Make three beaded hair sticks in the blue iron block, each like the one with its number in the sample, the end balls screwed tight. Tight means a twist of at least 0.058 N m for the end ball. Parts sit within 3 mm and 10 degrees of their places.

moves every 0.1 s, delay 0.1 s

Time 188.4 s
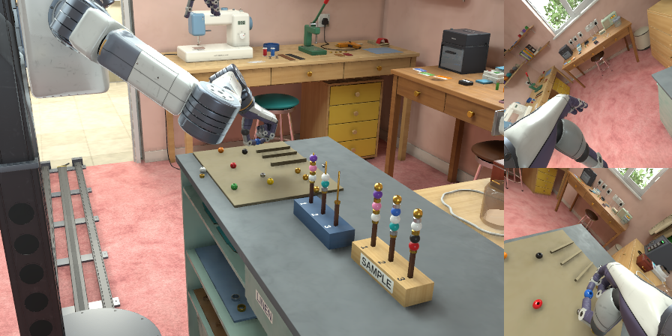C522 R507623604500600500579500561004t518533606i519560608m506544565r490542558l478542552e484572508 L458549723500600500422500437096t515512623i521394624m504394625r487393622l472396602e368537732

R525480445
R525479444
R525479444
R525479444499499500500
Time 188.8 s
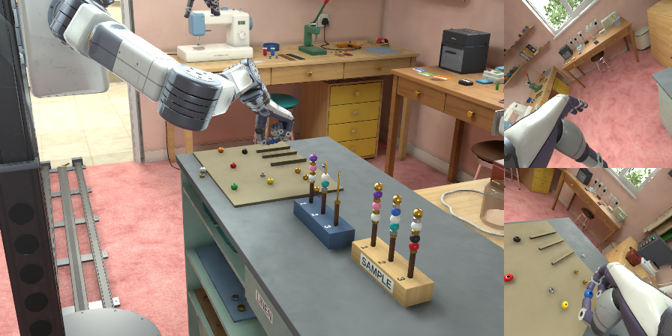C522 R516617586500600500579499561004t518533606i519560608m506544565r490542558l478542552e477560490 L458549723500600500422500437096t515512623i521394624m504394625r487393622l472396602e368537732

R525480445
R525479445
R525479444
R525479444
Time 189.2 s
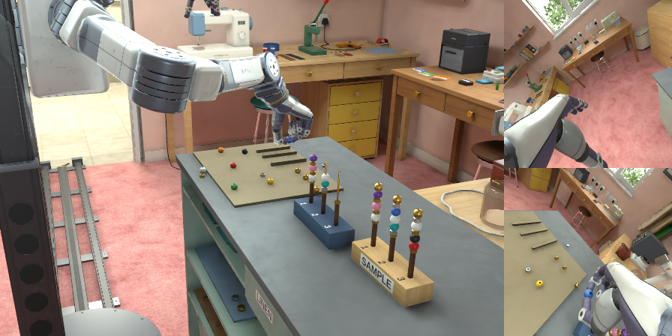C522 R527608563501600500579500562004t518533606i519560608m506544565r490542558l478542552e468549478 L458549723500600500422500437096t515512623i521394624m504394625r487393622l472396602e368537732

R525479444500499500500
R525479444
R524480447
R522483450
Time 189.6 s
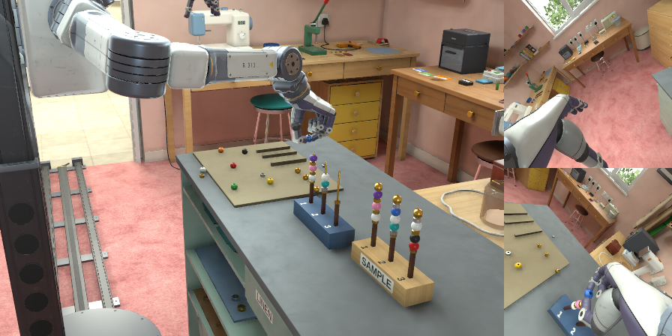C522 R537600542501600500578500562004t518533606i519560608m506544565r490542558l478542552e460541471 L458549723500600500422500437096t515512623i521394624m504394625r487393622l472396602e368537732

R519491459
R513503471
R507513485
R503516493
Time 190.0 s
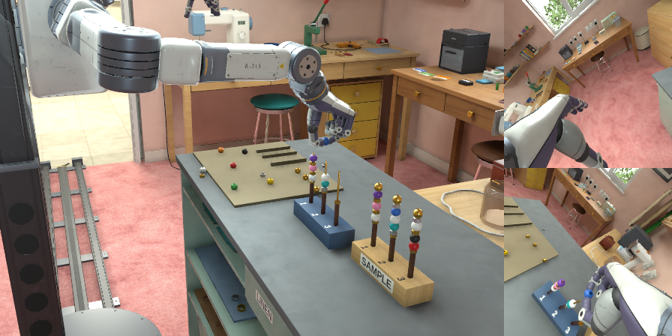C522 R544598528500600500578500563004t518533606i519560608m506544565r490542558l478542552e457539469 L458549723500600500422500437096t515512623i521394624m504394625r487393622l472396602e368537732

R501513499
R500507500t499502500i500496498
hold
hold
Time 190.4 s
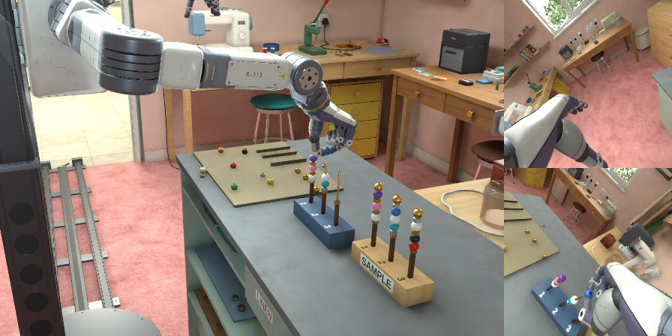C522 R544602527500600500578500563004t517533606i518560608m506544565r490542558l478542552e457540469 L458549723500600500422500437096t515512623i521394624m504394625r487393622l472396602e368537732

hold
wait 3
R500501500
R500503500
R500505500
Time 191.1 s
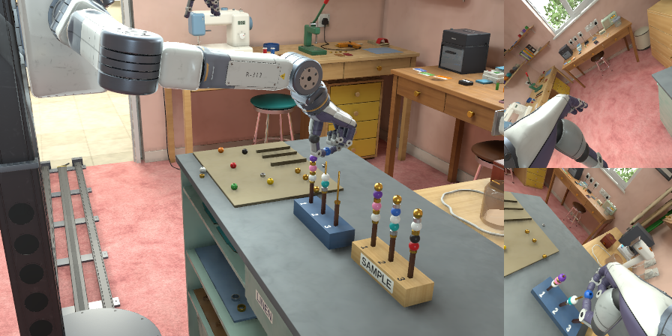C522 R544602527500600500578500563004t517532607i518559607m506544565r490542558l478542552e457540469 L458549723500600500422500437096t515512623i521394624m504394625r487393622l472396602e368537732

R500506500
R500506500
R500506500t501503498
R500505500
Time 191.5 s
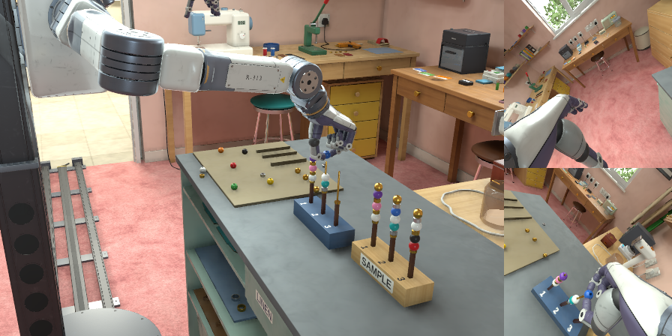C522 R544604527500600500578500563004t517532607i518559607m506544565r490542558l478542552e457540469 L458549723500600500422500437096t515512623i521394624m504394625r487393622l472396602e368537732

R500504500
R500503500
R500503501
R500503501
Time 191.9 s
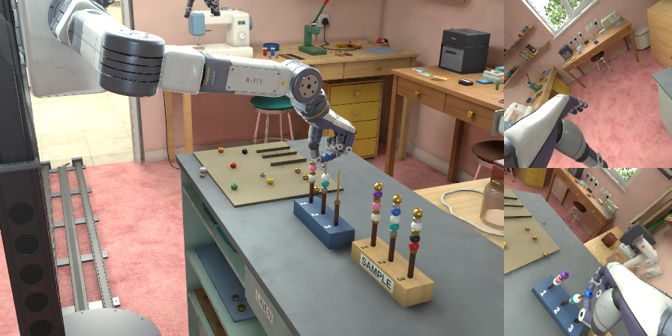C522 R544605527500600499578500563004t517532607i518560607m506544565r490542558l478542552e458540469 L458549723500600500422500437096t515512623i521394624m504394625r487393622l472396602e368537732

R500505500
R500506500
R499506500
R499506501
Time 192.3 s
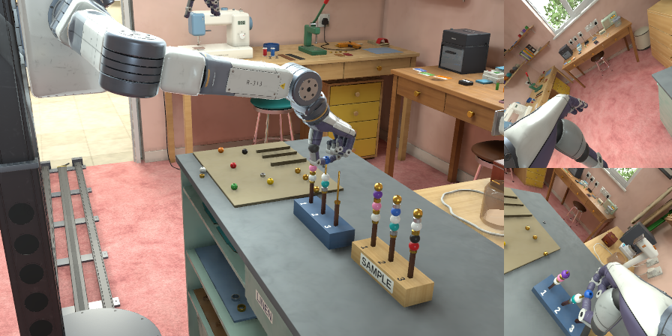C522 R544607527500600500578500563004t518532607i518560607m506544565r490542558l478542552e458541470 L458549723500600500422500437096t515512623i521394624m504394625r487393622l472396602e368537732

R499506501
R500506501
R500506500
R500506500
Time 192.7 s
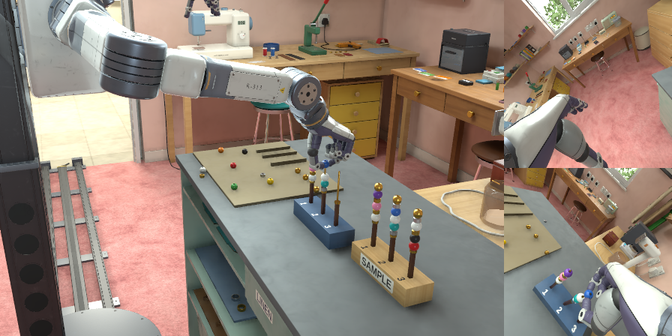C522 R544609528500600500578500563004t518532607i518560607m506544565r490542558l478542552e458541470 L458549723500600500422500437096t515512623i521394624m504394625r487393622l472396602e368537732

R499507500
R499506500
R499506500
R500504500t500501499i500498499
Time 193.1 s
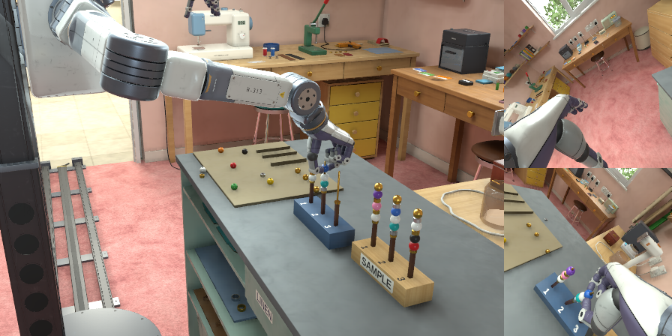C522 R543612528500600499578500563004t518532607i518560607m506544565r490542558l478542552e458542470 L458549723500600500422500437096t515512623i521394624m504394625r487393622l472396602e368537732

Rt500500499i500499500
Rt500498500i500502500
Rt500495500i500504500
Rt499493500i499508500m500500502r500500502l500500501
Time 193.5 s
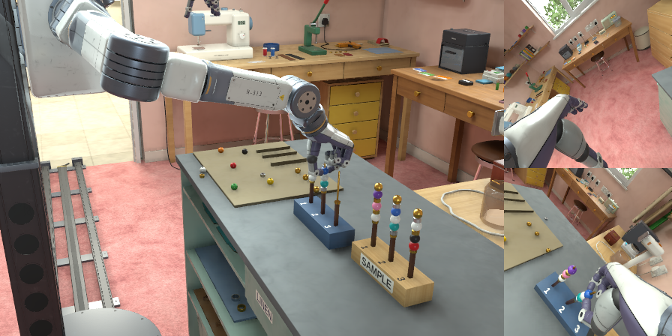C522 R543613528500600500578500563006t518532606i518560608m506544565r490542558l478542552e459542470 L458549723500600500422500437096t515512623i521394624m504394625r487393622l472396602e368537732

Rm500499506r500499504l500498504
Rt500498500m500500506l500499503
Ri500501500m500500506r500500504l501498505
Rm500500504r500500503
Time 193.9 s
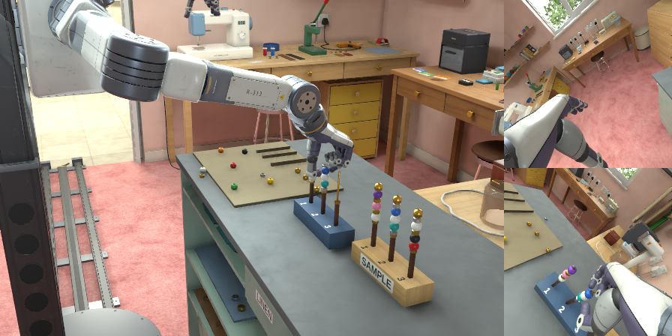C522 R543613528500600500578500563015t517525606i517568608m506543568r490541560l478540554e459542470 L458549723500600500422500437096t515512623i521394624m504394625r487393622l472396602e368537732

hold
Rr500500502l500500502
Rm500500501
Rr500499501
R500499500r500499501
R500493500
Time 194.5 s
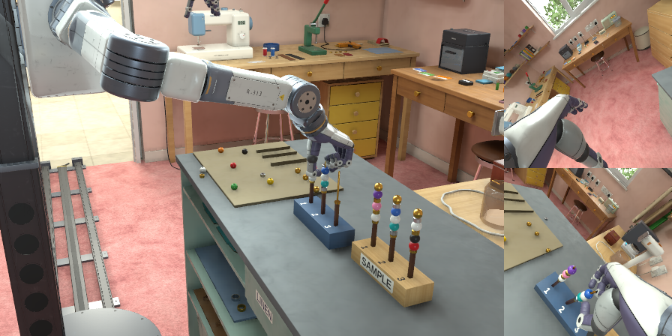C522 R543613528500600500578500563015t517526606i517568608m506543574r490541565l479539559e458542470 L458549723500600500422500437096t515512623i521394624m504394625r487393622l472396602e368537732

R500485500
R500469500
R498461504
R492470518t500503499i500497499m500500499r500500499l500500499
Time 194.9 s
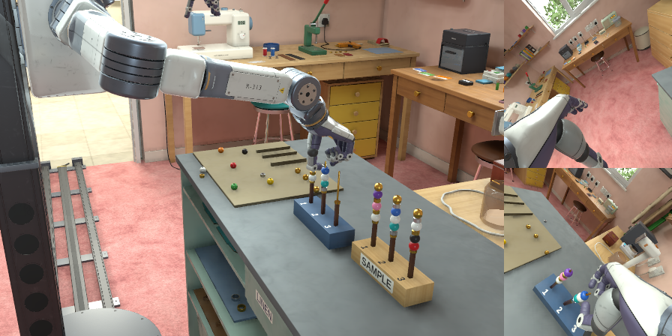C522 R544609527501600500578500562015t517526606i517568608m506543574r490540566l479539560e458541469 L458549723500600500422500437096t515512623i521394624m504394625r487393622l472396602e368537732

R484491535t500501500i500499500m500500501r500500501l501500500
R479511548t500503499i500498499m500500499r500500499l500500499
R478521553t500499500i500500501m500500501r500500501l500500501e515510509
R477525555501501500500t500501500i500498500m500500499r500500499l500500499
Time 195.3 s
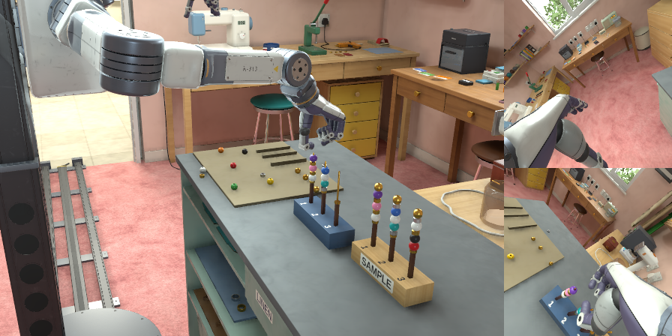C522 R538601538501600499578500562013t517527606i517567607m506543574r490540566l479539559e458541470 L458549723500600500422500437096t515512623i521394624m504394625r487393622l472396602e368537732

R476525555t500499501i500500501m500500501r500500501l500500501
R475525555
R476526554500501501500i500501500
R476526555
